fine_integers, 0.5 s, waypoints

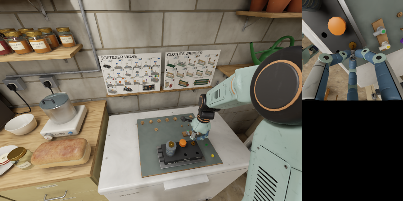R 399 -105 129, 0 0 -100, 51 -86 0, 11, tips 0 -13 146, 12 7 147, -12 7 147. Base. Camera 56 197 704, 77 -12 -63, -15 -99 0
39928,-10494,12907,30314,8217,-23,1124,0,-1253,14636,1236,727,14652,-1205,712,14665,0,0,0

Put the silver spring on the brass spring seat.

39882,-10491,10765,30313,8219,-24,0,0,-778,14408,609,347,14306,-536,329,14310,-6,-1,0
